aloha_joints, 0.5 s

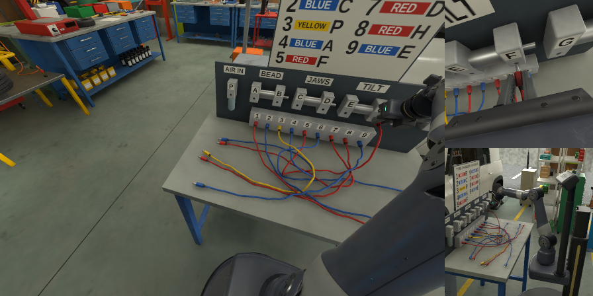R joints 27 28 64 21 55 -36, 625 -210 176, 61 2 -79, 4 -100 1, 16. Torso joints 325. Base. Camera 18 176 531, 66 20 -73, 29 -96 0
[0.466, 0.486, 1.125, 0.370, 0.963, -0.637, 0.14, 0.325, 0.000, 0.000, 0.000]

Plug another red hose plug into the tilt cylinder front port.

[0.447, 0.540, 1.046, 0.352, 0.979, -0.603, 0.00, 0.325, 0.000, 0.000, 0.000]
